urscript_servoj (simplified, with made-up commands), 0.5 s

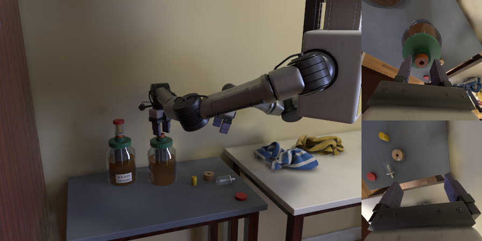R joints 35 23 -44 106 42 -96 4, 502 -94 206, 20 22 -96, 74 -68 0, 94. L joints 65 22 -65 65 63 -93 30, 645 168 238, 0 1 -100, -13 -99 0, 44. Torso joints 446. Camera -227 1241 715, 56 -78 -30, -82 -58 -2
right: servoj([0.6076, 0.4029, -0.7701, 1.8496, 0.7309, -1.6701, 0.0702])
right: rq_move(0)
left: servoj([1.1420, 0.3774, -1.1423, 1.1392, 1.0997, -1.6313, 0.5308])
left: rq_move(136)
set_torso([0.446])

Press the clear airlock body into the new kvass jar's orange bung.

left: servoj([1.0604, 0.3930, -1.0974, 1.3001, 1.1410, -1.7557, 0.8753])
left: rq_move(87)
